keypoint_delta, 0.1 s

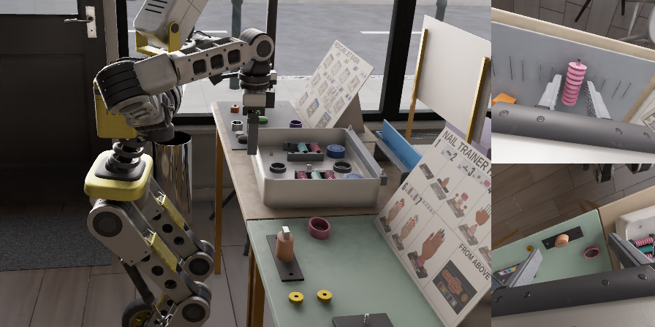R 31 475 1172, 0 100 0, 0 0 100, 110. L 87 716 2166, 0 100 0, 99 0 15, 38. Base. Camera 740, 2 42 91, 100 -4 0

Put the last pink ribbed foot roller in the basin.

R500500500 L500500500478500497522499503 B500500500
